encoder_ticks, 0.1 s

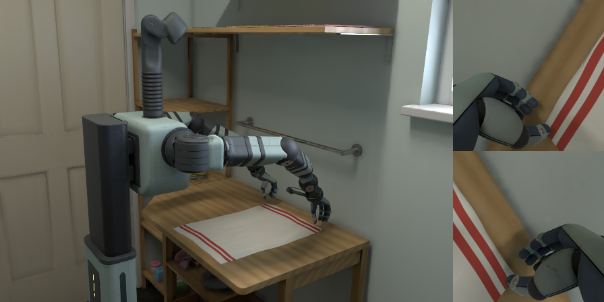R joints 90 15 50 55 27 4 -49, 675 -145 43, 0 -2 -100, 98 18 0, 25, tips 13 21 105, 18 58 105, 4 59 105, -11 58 102. L joints 89 17 54 57 29 5 -52, 673 151 48, 0 1 -100, -98 18 0, 25, tips 12 -21 105, 18 -58 106, 3 -58 105, -10 -58 102. Torso joints 737. Base. Camera -533 -1246 726, 55 79 -25, 82 -57 1
3068,2215,2622,2677,2361,2091,1493,25,13,21,105,18,58,105,4,59,105,-11,58,102,3062,2245,2668,2692,2376,2100,1456,25,12,-21,105,18,-58,106,3,-58,105,-10,-58,102,737,0,0,2048

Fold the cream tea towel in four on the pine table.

3063,2211,2620,2669,2358,2089,1492,24,13,21,105,18,59,105,4,59,105,-11,58,102,3059,2242,2667,2687,2374,2100,1456,24,12,-21,105,18,-58,106,3,-58,105,-10,-58,102,737,0,0,2048
